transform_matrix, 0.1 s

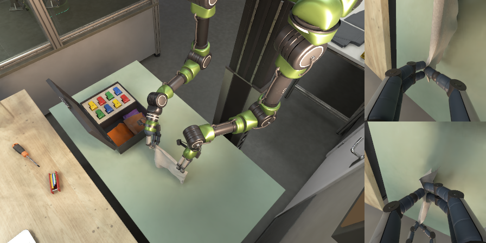R 495 -77 999, 22 31 -93, -89 -33 -32, 0, tips 0 -9 144, 12 6 146, -12 7 146. L 472 113 999, 53 7 -84, -84 -10 -54, 0, tips 0 7 144, 12 -7 145, -12 -7 145. Base. Camera 801 423 2084, -39 -39 -83, -74 68 3
right matrix: 0.400 -0.890 0.217 0.495 -0.893 -0.325 0.311 -0.077 -0.206 -0.318 -0.925 0.999; gripper: 0.000; thumb: 0.000 -0.009 0.144; index: 0.012 0.006 0.146; middle: -0.012 0.007 0.146
left matrix: 0.122 -0.836 0.535 0.472 -0.992 -0.103 0.067 0.113 -0.001 -0.539 -0.842 0.999; gripper: 0.000; thumb: 0.000 0.007 0.144; index: 0.012 -0.007 0.145; middle: -0.012 -0.007 0.145
base: 0.000 0.000 0.000

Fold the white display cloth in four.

right matrix: 0.400 -0.890 0.218 0.495 -0.893 -0.325 0.311 -0.079 -0.206 -0.319 -0.925 0.997; thumb: 0.000 -0.008 0.144; index: 0.012 0.006 0.145; middle: -0.012 0.006 0.146
left matrix: 0.123 -0.834 0.538 0.471 -0.992 -0.102 0.069 0.116 -0.002 -0.542 -0.840 0.997; gripper: 0.001; middle: -0.012 -0.006 0.145
